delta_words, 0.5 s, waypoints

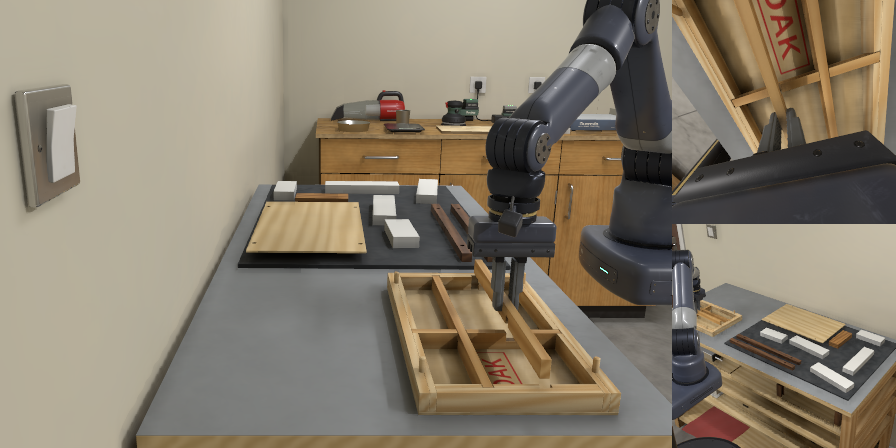R 246 349 847, 0 100 -1, -100 0 1, 11. Base. Camera 409, 0 27 96, 100 -1 0

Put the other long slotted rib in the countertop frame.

R away 2 tipaway 0 close 11 B500501500
